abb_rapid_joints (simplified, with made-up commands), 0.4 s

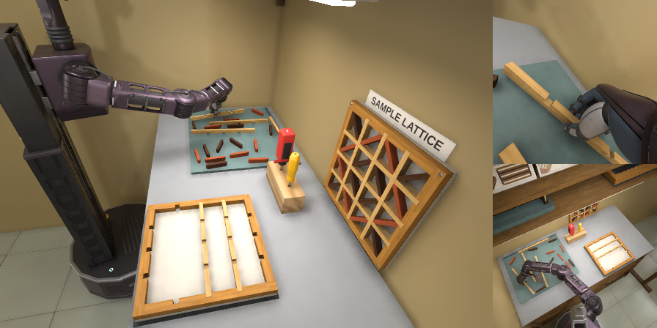R joints 71 12 -71 51 -83 67 121, 583 30 31, 1 0 -100, 3 100 0, 7, tips 12 28 105, 20 48 106, 5 48 105, -8 33 49, -17 34 45. Torso joints 635. Base. Camera 141 -1055 614, 41 68 -61, 88 -48 5
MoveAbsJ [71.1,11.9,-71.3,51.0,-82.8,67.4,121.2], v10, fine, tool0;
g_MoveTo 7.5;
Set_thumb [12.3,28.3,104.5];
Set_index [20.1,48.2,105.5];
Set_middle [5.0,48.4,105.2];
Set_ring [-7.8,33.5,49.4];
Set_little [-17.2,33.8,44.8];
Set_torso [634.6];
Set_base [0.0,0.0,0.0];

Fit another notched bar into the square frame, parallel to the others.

MoveAbsJ [73.5,22.7,-71.0,69.2,-83.4,67.4,135.4], v200, fine, tool0;
g_MoveTo 0.0;
Set_thumb [13.5,41.4,100.2];
Set_index [18.8,41.7,103.3];
Set_middle [4.4,42.9,102.9];
Set_ring [-7.9,34.0,48.4];
Set_little [-17.3,33.7,43.0];
